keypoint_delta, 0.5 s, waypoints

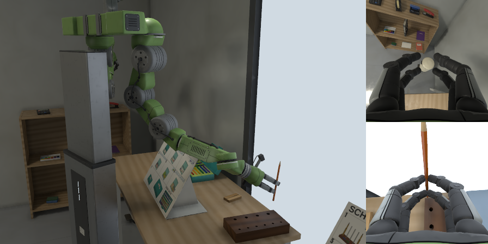R 375 575 1232, 82 52 24, 30 -5 -95, 2, tips 18 -9 146, 18 8 146, -18 6 145, -18 -6 145. L -481 167 2154, -11 67 73, 90 -24 36, 25, tips 18 21 147, 18 -20 147, -18 -20 147, -18 20 147. Base. Camera 1489, 0 24 97, 100 0 0

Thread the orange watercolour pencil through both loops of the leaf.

R490474596438545531445546545t500509496i500487493m500488494r500512494 L500500500504499502496501499t500500500i500500500m500500500r500500500 B500500500
